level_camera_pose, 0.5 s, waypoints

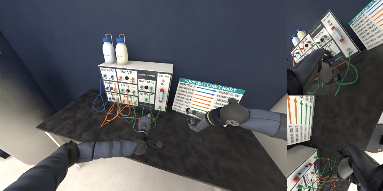R 235 390 374, -58 30 75, 31 94 -13, 20, tips 17 22 106, 17 72 108, 6 43 74, -10 40 65, -21 39 60. L 38 538 468, 17 63 76, -11 78 -62, 12, tips 18 -28 106, 18 -66 107, 6 -43 74, -10 -40 66, -21 -39 60. Base. Head 4 34. Camera 624, 0 56 83, 100 0 0
R559598344442530575531594487020t500500500i500500500m500500500r500500500l500500500 L509634367517563576489578438012t500500500i500500500m500500500r500500500l500500500 B500500500 E500500

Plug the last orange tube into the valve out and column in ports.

Rr500500499 L508636374517563576489578438012t499499500i500501500m500499501l500500499 E499501
